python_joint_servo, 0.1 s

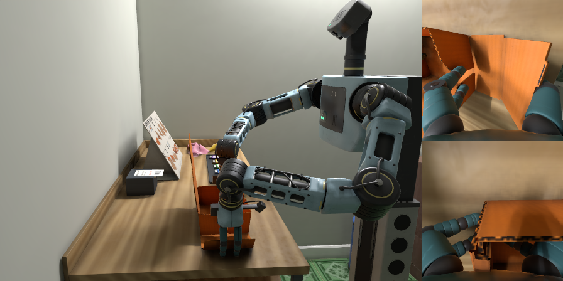R joints 71 18 -97 82 73 -75 -24, 461 -33 -5, 0 0 -100, -3 100 0, 27, tips 19 -22 109, 19 22 109, -19 22 109, -19 -22 109. L joints 27 44 -26 89 72 -89 -69, 483 255 40, 1 -41 -91, -3 91 -41, 90, tips 18 53 131, 19 -53 131, -19 -53 131, -19 53 131. Torso joints 754. Base. Camera 555 1059 490, -3 -98 -22, -100 4 -1
right.servo_j([1.237, 0.311, -1.692, 1.429, 1.277, -1.307, -0.425])
right.gripper.move(0.027)
right.move_thumb(0.019, -0.022, 0.109)
right.move_index(0.019, 0.022, 0.109)
right.move_middle(-0.019, 0.022, 0.109)
right.move_ring(-0.019, -0.022, 0.109)
left.servo_j([0.473, 0.770, -0.458, 1.556, 1.263, -1.549, -1.207])
left.gripper.move(0.090)
left.move_thumb(0.018, 0.053, 0.131)
left.move_index(0.019, -0.053, 0.131)
left.move_middle(-0.019, -0.053, 0.131)
left.move_ring(-0.019, 0.053, 0.131)
torso.move(0.754)
base.move(0.000, 0.000, 0.000)

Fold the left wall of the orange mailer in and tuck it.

right.servo_j([1.220, 0.294, -1.706, 1.394, 1.268, -1.294, -0.434])
right.gripper.move(0.033)
right.move_thumb(0.019, -0.022, 0.108)
right.move_index(0.019, 0.028, 0.113)
right.move_middle(-0.019, 0.026, 0.112)
left.servo_j([0.562, 0.730, -0.569, 1.617, 1.113, -1.630, -1.061])
left.move_thumb(0.019, 0.053, 0.130)
torso.move(0.753)
